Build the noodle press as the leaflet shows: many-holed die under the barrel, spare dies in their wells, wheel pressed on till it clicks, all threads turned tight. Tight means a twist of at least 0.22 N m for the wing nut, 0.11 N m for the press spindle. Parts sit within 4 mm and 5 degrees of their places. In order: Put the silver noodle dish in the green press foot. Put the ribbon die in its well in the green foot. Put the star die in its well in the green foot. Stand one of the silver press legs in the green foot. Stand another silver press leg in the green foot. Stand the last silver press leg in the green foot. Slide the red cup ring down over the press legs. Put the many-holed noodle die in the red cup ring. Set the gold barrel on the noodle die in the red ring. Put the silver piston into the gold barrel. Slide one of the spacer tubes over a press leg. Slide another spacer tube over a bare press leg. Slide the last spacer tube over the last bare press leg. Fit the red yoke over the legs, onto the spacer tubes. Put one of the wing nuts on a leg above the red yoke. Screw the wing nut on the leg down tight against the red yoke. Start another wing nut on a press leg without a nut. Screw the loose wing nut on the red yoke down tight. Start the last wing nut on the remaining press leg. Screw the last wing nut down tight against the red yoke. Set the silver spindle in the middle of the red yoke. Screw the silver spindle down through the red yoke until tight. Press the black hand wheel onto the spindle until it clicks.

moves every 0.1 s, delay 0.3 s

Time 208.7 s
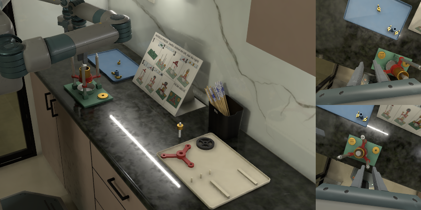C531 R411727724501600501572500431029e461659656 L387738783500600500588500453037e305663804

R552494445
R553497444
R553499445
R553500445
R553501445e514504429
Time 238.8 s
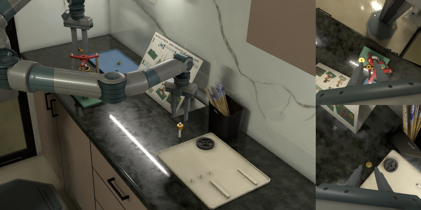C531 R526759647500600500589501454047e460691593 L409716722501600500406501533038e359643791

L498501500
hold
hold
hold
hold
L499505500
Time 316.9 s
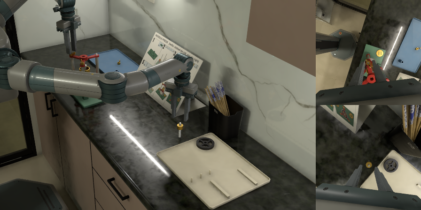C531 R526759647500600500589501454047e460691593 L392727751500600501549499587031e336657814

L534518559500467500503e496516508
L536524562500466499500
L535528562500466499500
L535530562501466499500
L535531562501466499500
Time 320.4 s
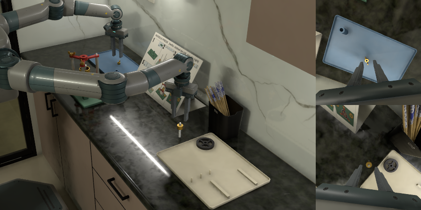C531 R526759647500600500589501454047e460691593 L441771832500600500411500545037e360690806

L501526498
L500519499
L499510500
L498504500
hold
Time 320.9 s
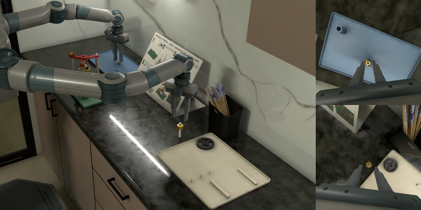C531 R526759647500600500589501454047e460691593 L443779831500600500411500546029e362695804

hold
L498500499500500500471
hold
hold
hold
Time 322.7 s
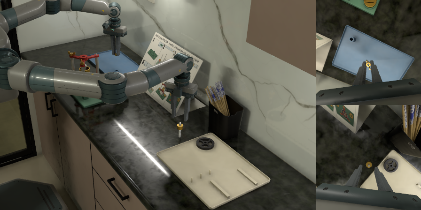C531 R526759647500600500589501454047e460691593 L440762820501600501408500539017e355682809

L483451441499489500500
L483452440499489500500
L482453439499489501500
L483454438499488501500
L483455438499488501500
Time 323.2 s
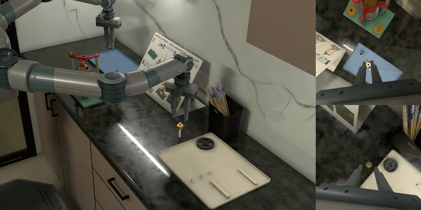C531 R526759647499600500589501454047e460691593 L434742797501600501403500524017e349666810

L482457437499488501500
L482460437499489500500e506467478
L483467441499490500500
L485475448499492500500
L489489462499494501500
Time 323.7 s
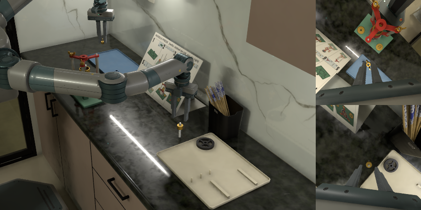C531 R526759647499600500589501454047e460691593 L428724773500600501400500508017e349652805

L492501477
L496507489
L497508496499499500500
L498505499
L498503500
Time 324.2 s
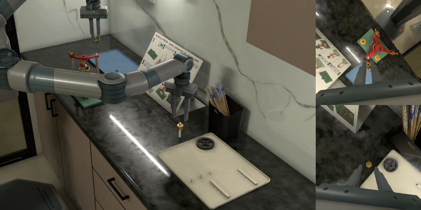C531 R526759647500600500589501454047e460691593 L423715754500600501400500498017e351643798

hold
hold
hold
hold
hold
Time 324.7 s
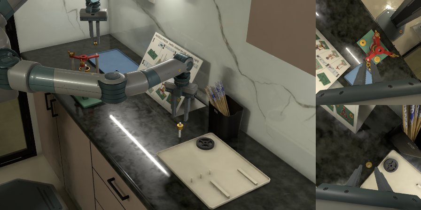C531 R526759647500600500589501454047e460691593 L423718752500600500400500496017e351644799

L499505500
L499512500
L499524500501500499500
L500530501
L499528501
L499521501
L498513500
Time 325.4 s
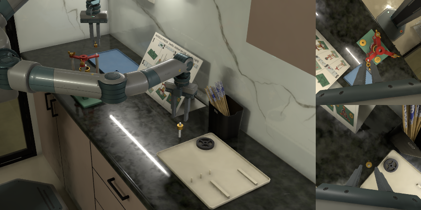C531 R526759647500600500589501454047e460691593 L423721752500600500400500497017e352646799

hold
L499502500
hold
hold
hold
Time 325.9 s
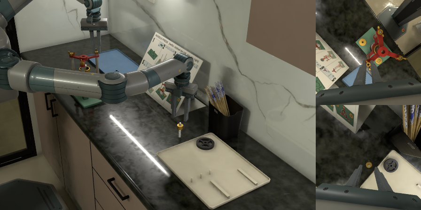C531 R526759647500600500589501454047e460691593 L423730752500600501400500497017e353650800

hold
hold
L499499501
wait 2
L499500501500508500500
L499500501500523500500
L499501501500538500500
L499502501500547500500
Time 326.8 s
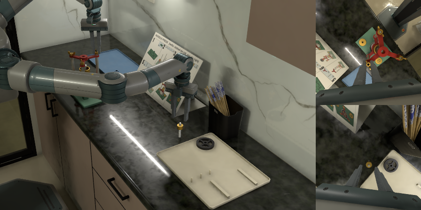C531 R526759647500600500589501454047e460691593 L423730752500600501400500497016e353650800

L499502501500550500500
L499501501500551500500
L499501501500552500500
L499501501500552500500
L499500501500552500500
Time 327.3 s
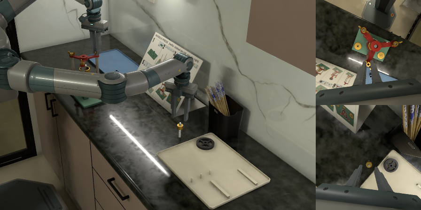C531 R526759647500600500589501454047e460691593 L423730753500600501413500549016e354654802

L499501501500552500500
L499501501500552500500
L499500501500552500500
L500500501500551500500
L500501501500551500500
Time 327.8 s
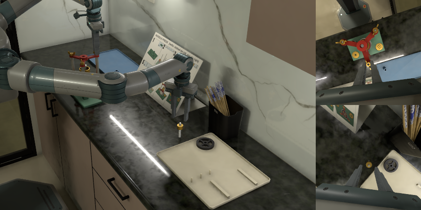C531 R526759647500600500589501454047e460691593 L423730753500600500467500594016e355659804

L499501500500551500500
L499501500500552499500
L499500500500552499500
L499500500500552500500
L499501500501552500500
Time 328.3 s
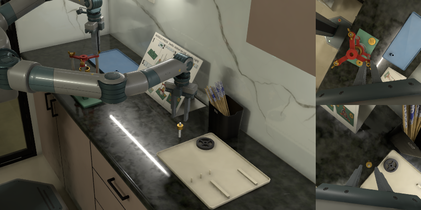C531 R526759647500600500589500454047e460691593 L423730753500600500536500593016e356664805

L499501500501552500500
L499501500500552500500
L499500501500552500500
L499500501500552500500
L499501501500551500500
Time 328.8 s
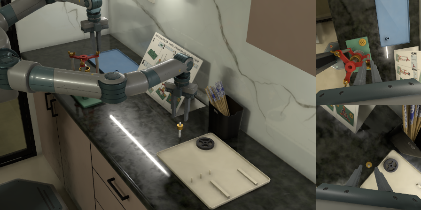C531 R526759647500600500589501454047e460691593 L423730753500600500589500546016e357669805

L499501500500551500500
L499500500501551500500
L499501500501552500500
L499501500501552500500
L499501500500552500500
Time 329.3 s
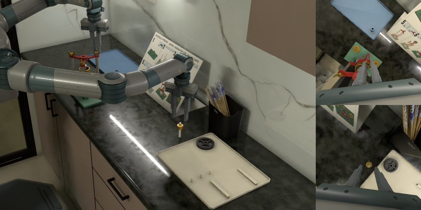C531 R526759647500600500589501454047e460691593 L423730753500600500597500476016e357673806

L499501500500551500500
L499501501500539500500
hold
L499501501500510500500
hold
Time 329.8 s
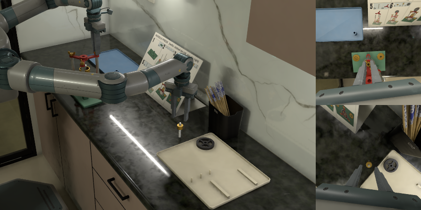C531 R526759647500600500589501454047e460691593 L423730753500600500558500418016e358676806

hold
hold
L499499500
hold
hold
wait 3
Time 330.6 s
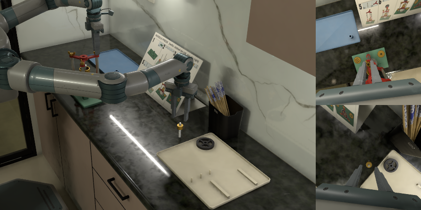C531 R526759647500600500589501454047e460691593 L423730753500600500546500411016e358677806

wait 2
L499500500500476500533e496477498
L499500501500452500500
L498500501500433499500e495471497
L498499500500426499500
L498499501500424499500
L498499501499424499500
L499499500499424499500e498487497
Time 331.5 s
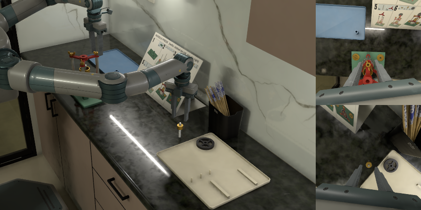C531 R526759647500600500589501454047e460691593 L423731753500600501577500436049e357670805

L498500500499424499500
L499499500500423500500
L498499500499423500500
L499499500500423499500
L498499501500424499500e498486496
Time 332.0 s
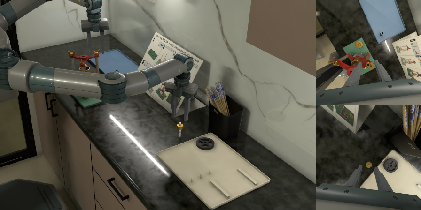C531 R526759647500600500589501454047e460691593 L423731753501600501594499535049e356664805

L498499500500424499500
L498499500499424499500e498482494
L499499500499441499460
L498499501500485500460
L499499501500529500460
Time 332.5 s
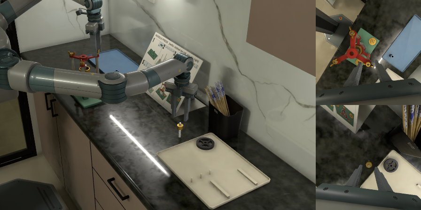C531 R526759647500600500589501454047e460691593 L423731753500600501514499599049e355658803

L499499501500560500500
L499500501500572500500
L499499501501576500500e505517503
L499500501501576500500
L499500501501576500500
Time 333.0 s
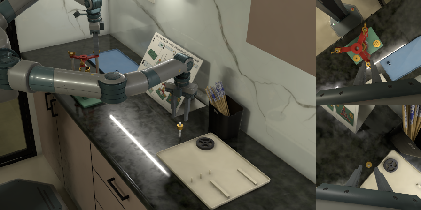C531 R526759647500600500589501454047e460691593 L423731753500600500498500600016e354657803

L499500501501576500500
L499499501501577500500e505514501
L499499501501577500500
L499499501501577500500
L499499501501577500500
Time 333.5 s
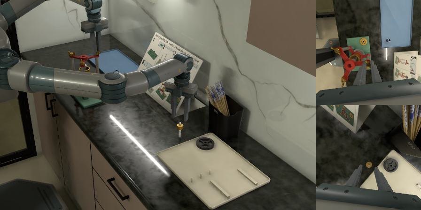C531 R526759647500600500589501454047e460691593 L423731753500600500586500551016e356664805

L499499501501576500500e505514500
L499499501501576500500
L499499501500547500500e501493497
L499499501500501500500
L499499501500459500533e498478495
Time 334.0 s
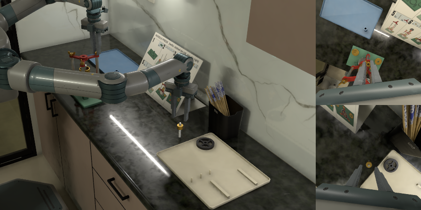C531 R526759647500600500589501454047e460691593 L423731753500600500586500449016e356669806

L499499501500435500500
L499499501500426500500
L499499500500424500500e499485495
L498499500500424499500
L499499500500424499500
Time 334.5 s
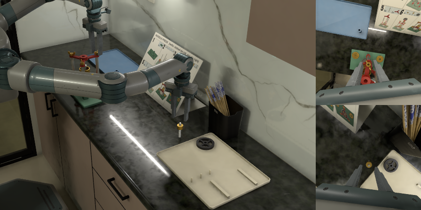C531 R526759647500600500589501454047e460691593 L423731753500600500584500446049e356665805

L498499500500423499500e499485495
L498499500500423500500
L499499500500423500500
L499499500499424499500e499483493
L499499500500424499500
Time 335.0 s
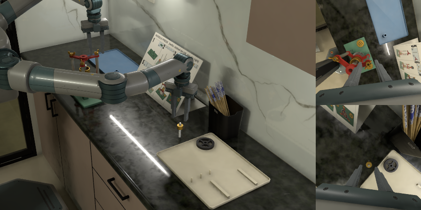C531 R526759647500600500589501454047e460691593 L423731753500600501588499547049e355659803

L498499501500423499500
L498499500500425499500
L498499500500445499500
L498499500500469500500
L499499501500488500500
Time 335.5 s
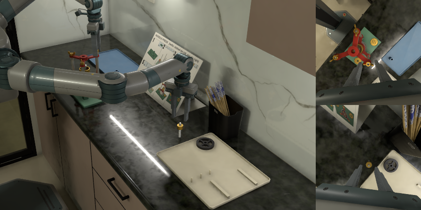C531 R526759647500600500589501454047e460691593 L423731753500600501512499599049e354651801

L499499501
hold
hold
L498499500500525500460e502507502
L498499500500550500460
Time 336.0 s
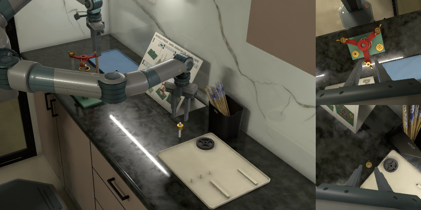C531 R526759647500600500589501454047e460691593 L423731753500600501454499589049e353648799

L498499500500569500460
L499500500500575500492e504520507
L499500500500576500492
L499500501500576500492
L499500501500576500500
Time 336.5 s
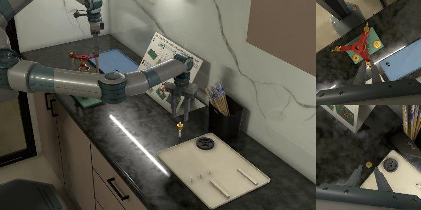C531 R526759647500600500589501454047e460691593 L423731753500600501493499600016e354651801

L499500501500577500500e505518504
L499500501501577500500
L499500501501577500500
L499500501501576500500
L499500502501576500500e504514502
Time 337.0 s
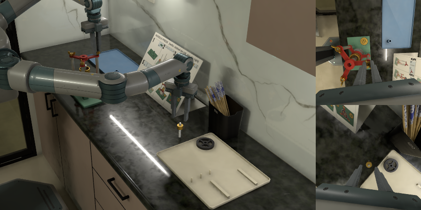C531 R526759647500600500589501454047e460691593 L423731752500600500584500554016e355659804

L499500502501576500500
L500500502501577500500
L500500501501555500500
L500500501501511500500
L500500501501467500533
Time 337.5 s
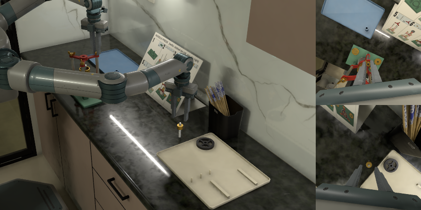C531 R526759647500600500589501454047e460691593 L423731752500600500588500453016e355665805

L500500501501438499500e500488496
L500500501500427499500
L499498500500424499500
L498498500500424499500e498485496
L498499500500423499500
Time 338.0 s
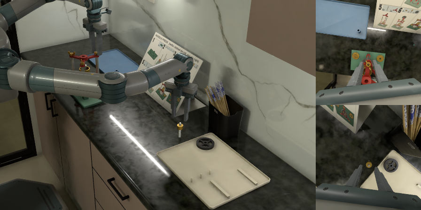C531 R526759647500600500589501454047e460691593 L423731753500600500582500442049e356666805

L498499500500423499500
L498499500499423500500e498485495
L498499501499424499500
L499499501499424499500
L498499500500424499500e499483493
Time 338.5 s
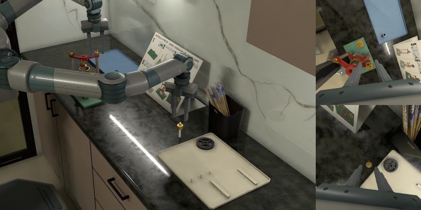C531 R526759647500600500589501454047e460691593 L423731753500600501590499543049e355659803

L499499500500423500500
L499498500500424500460
L499499500500460500460
L498499500500509499463e501503500
L498499500500550500500
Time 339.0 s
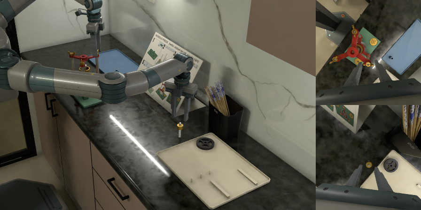C531 R526759647500600500589501454047e460691593 L423731753500600501505499600049e354652801

L498499501500569500500
L498500501500575500500e504520507
L498500501500576500500
L498499501500576500500
L498500501501576500500
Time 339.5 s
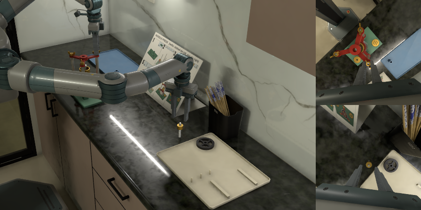C531 R526759647500600500589501454047e460691593 L423731753500600500511500599016e354653801

L499500502501576500500e505517503
L499500502501577500500
L499500502501577500500
L500500502501576500500
L500499502501576500500e505514501
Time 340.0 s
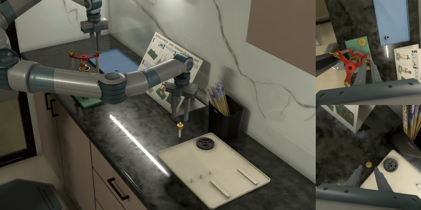C531 R526759647500600500589501454047e460691593 L423731752501600500592499539016e355660804

L500499502501576500500
L500499502501570500500
L500499502501548500500
L501499502501526499500
hold
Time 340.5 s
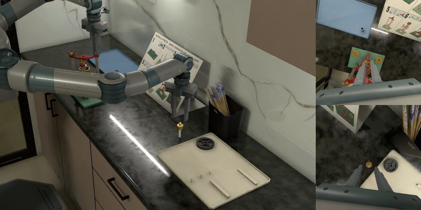C531 R526759647500600500589500454047e460691593 L423731752500600500579500438016e356666805

hold
hold
L499499501500500500500
hold
hold
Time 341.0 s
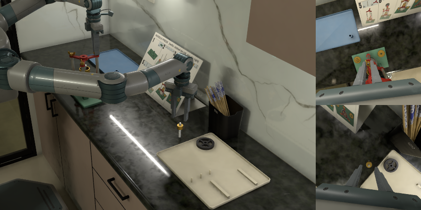C531 R526759647500600500589501454047e460691593 L423731752500600500545500411016e356669806

hold
hold
L498499500500500500500
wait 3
L500499501501478499533e500490497
L501499501501457499500
L501499501500438499500e500484495
L500500500500430500500
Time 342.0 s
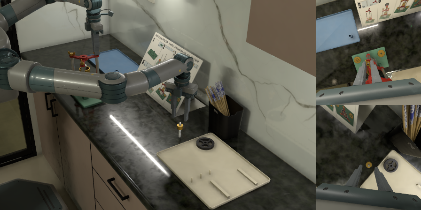C531 R526759647500600500589501454047e460691593 L423731752500600500545500411016e356669806

L499499501499426500500
L499499500499425499500e499486495
L499499501500424499500
L498499500500424499500
L498499500500424500500
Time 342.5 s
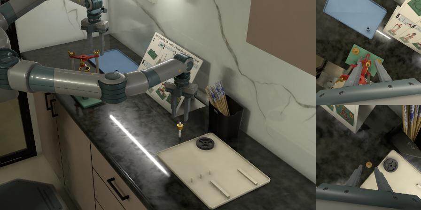C531 R526759647500600500589501454047e460691593 L423731753500600500597500477049e356663804

L498499500499423499500e499484494
L499499501499423499500
L498499501500423499500
L498499501500424500500e499482491
L498499500500423500500
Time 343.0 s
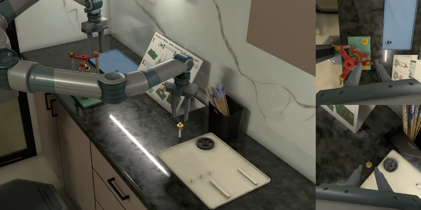C531 R526759647500600500589501454047e460691593 L423731753500600501575500566049e355657802

L499499500500433499460
L499499500500475499460
L499499500500522499460
L498499501500557500500e504516506
L498499501500571500500
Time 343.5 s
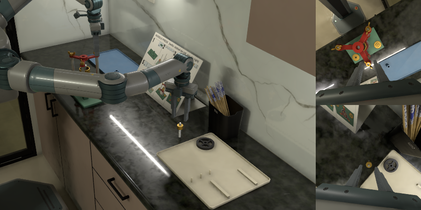C531 R526759647500600500589501454047e460691593 L423731753500600501472499596025e353649799

L498499501500575500500
L498499501501576500500
L498499501501577500500e506519504
L499499501501577500500
L499499501501577500500
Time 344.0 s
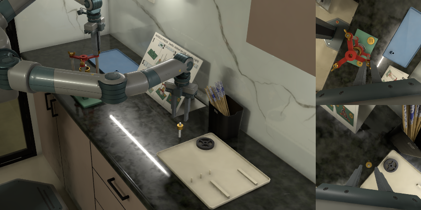C531 R526759647500600500589501454047e460691593 L423731752501600500547500588016e354653802

L499499501501576500500e506516502
L499499502501576500500
L499499502501576500500
L499499502501576500500
L500499502501577500500e505513501
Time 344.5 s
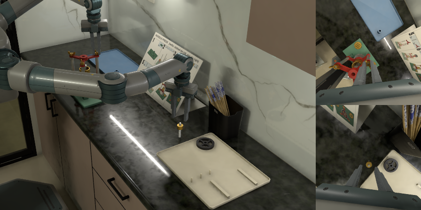C531 R526759647500600500589501454047e460691593 L423731752500600500600500502016e355661804

L500499502501551500500
L500499501501506500500
L500499501501463499533
L500499501501437499500
L499499500500427500500e500486495
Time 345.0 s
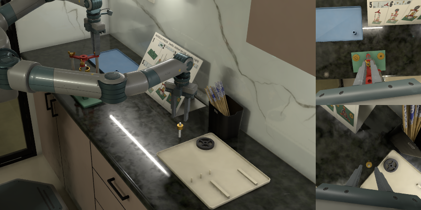C531 R526759647500600500589501454047e460691593 L423731752500600500560500420016e356666805

L498499500500424500500
L498499500500423499500
L499499500500423499500
L499499500499423499500e498485495
L499499500499424499500
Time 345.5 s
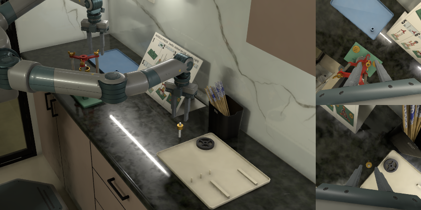C531 R526759647500600500589501454047e460691593 L423731753500600501600500493049e355662804

L499499501500424499500
L498499500500424500500
L498499500500423500500e499482492
L498498500499422499500
L498499501500424499500
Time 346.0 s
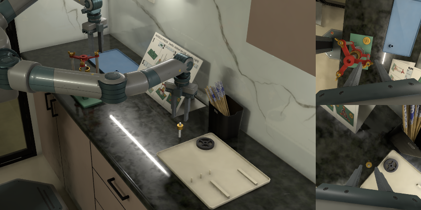C531 R526759647500600500589501454047e460691593 L423731753500600501554499584049e354655802

L498499500500443499500
L499499500500467500500
hold
L499499501500496500500
hold
